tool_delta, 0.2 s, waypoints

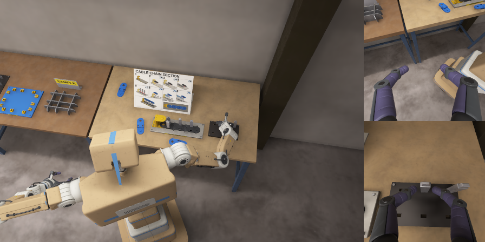R 273 1819 1023, 11 78 62, 99 0 -17, 31, tips 0 -24 146, 0 24 146. L -720 1705 600, 29 72 63, 91 0 -42, 68, tips 0 43 146, 0 -42 147. Base. Camera 1895, -1 87 50, 100 1 0

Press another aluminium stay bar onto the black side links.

R500500508500500500493t500504500i500496500 L500500500500500500501t500501500i500500500 B500500500
